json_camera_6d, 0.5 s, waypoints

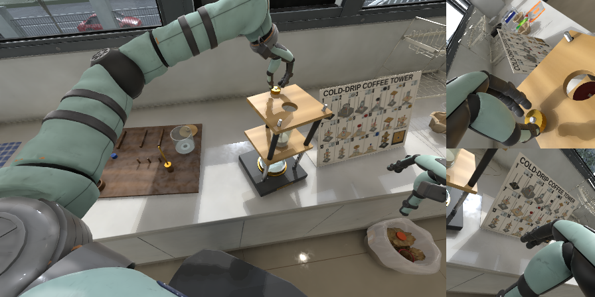R 354 78 344, 4 64 77, 38 -72 58, 81, tips 13 -10 103, 18 89 104, 3 90 105. L 153 -183 486, 4 64 77, -93 30 -20, 20, tips 13 -23 105, 20 -56 106, 5 -56 105. Base. Head 22 45. Camera 1383, -4 -64 -77
{"right": {"position": [0.354, 0.078, 0.344], "rotation": [-0.926, -0.268, 0.266, 0.375, -0.725, 0.578], "gripper": 0.081, "thumb": [0.013, -0.010, 0.103], "index": [0.018, 0.089, 0.104], "middle": [0.003, 0.090, 0.105]}, "left": {"position": [0.153, -0.183, 0.486], "rotation": [0.356, 0.707, -0.611, -0.933, 0.300, -0.196], "gripper": 0.020, "thumb": [0.013, -0.023, 0.105], "index": [0.020, -0.056, 0.106], "middle": [0.005, -0.056, 0.105]}, "base": [0.000, 0.000, 0.000], "head": [0.386, 0.781]}

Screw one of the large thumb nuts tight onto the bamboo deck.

{"right": {"position": [0.354, 0.079, 0.343], "rotation": [-0.926, -0.267, 0.266, 0.375, -0.725, 0.578], "gripper": 0.081, "thumb": [0.013, -0.010, 0.103], "index": [0.018, 0.089, 0.104], "middle": [0.003, 0.090, 0.105]}, "left": {"position": [0.154, -0.182, 0.486], "rotation": [0.894, 0.317, -0.317, -0.445, 0.701, -0.557], "gripper": 0.040, "thumb": [0.013, -0.014, 0.105], "index": [0.020, -0.065, 0.106], "middle": [0.005, -0.066, 0.105]}, "base": [0.000, 0.000, 0.000], "head": [0.385, 0.780]}
